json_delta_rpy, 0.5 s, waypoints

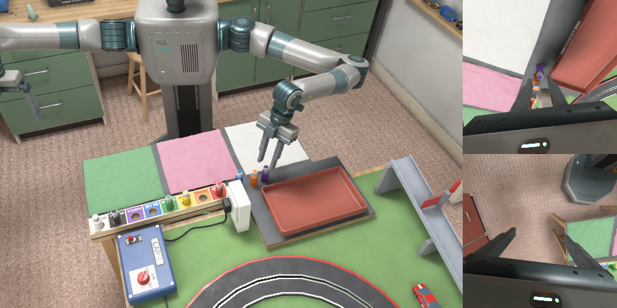R 449 -501 233, 0 0 -100, 0 100 0, 128. L 549 301 102, 18 -18 -97, 68 73 -1, 38. Camera 1424 136 1130, -66 4 -75, 4 100 1

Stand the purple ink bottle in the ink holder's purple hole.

{"right": {"position": {"x": -0.2, "y": 0.0, "z": 0.1}, "rotation": {"roll": 0.0, "pitch": -0.1, "yaw": 0.0}}, "left": {"position": {"x": 0.4, "y": -0.5, "z": -55.9}, "rotation": {"roll": 0.4, "pitch": -0.3, "yaw": 0.0}}}
